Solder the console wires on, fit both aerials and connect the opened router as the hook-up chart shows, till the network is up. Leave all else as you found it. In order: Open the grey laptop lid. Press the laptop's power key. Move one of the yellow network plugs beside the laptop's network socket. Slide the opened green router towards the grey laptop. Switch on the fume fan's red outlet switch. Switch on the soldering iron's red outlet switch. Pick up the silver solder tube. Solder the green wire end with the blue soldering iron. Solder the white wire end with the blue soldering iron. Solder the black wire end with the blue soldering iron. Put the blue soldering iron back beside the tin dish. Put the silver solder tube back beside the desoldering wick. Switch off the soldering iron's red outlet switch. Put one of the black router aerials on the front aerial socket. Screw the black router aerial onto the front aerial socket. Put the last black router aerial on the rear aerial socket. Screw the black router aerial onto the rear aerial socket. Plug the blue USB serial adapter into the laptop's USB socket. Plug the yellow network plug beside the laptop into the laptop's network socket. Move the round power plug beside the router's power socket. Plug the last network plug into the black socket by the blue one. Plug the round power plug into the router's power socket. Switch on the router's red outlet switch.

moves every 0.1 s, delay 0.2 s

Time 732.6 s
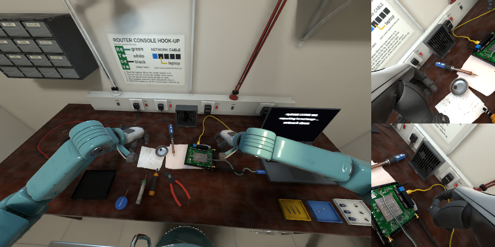C547 R538615319500600500489500599000t533578594i529610621m505540564e610572268 L454607316500600500477500403049t513486626i521423626m504422625e394594258 E503547

hold
hold
hold
hold
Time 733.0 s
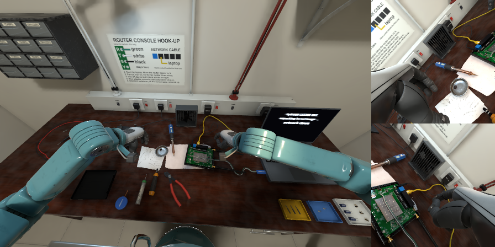C547 R538615319500600500489500599000t533578594i529610621m505540564e610572268 L454607316500600500477500403049t513486626i521423626m504422625e394594258 E503547

hold
hold
hold
hold
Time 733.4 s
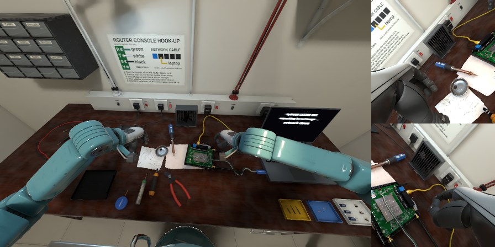C547 R538615319500600500489500599000t533578594i529610621m505540564e610572268 L454607316500600500477500403049t513486626i521423626m504422625e394594258 E503547

hold
hold
hold
hold
